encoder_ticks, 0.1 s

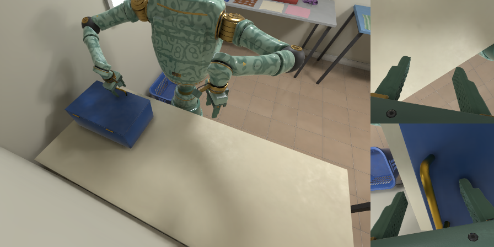R joints 62 62 -83 111 113 -104 -8, 331 -302 195, -25 0 -97, 97 -1 -25, 70. L joints 100 61 -87 112 138 -120 42, 411 297 413, 0 -1 -100, -77 -64 1, 58. Torso joints 458. Base. Camera 863 375 960, -51 -22 -83, -41 91 1
2754,2751,1102,3316,3330,870,1960,70,3183,2747,1056,3323,3616,686,2523,58,458,0,0,2048

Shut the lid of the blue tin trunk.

2759,2752,1102,3320,3337,864,1965,70,3183,2748,1056,3323,3616,686,2523,58,458,0,0,2048
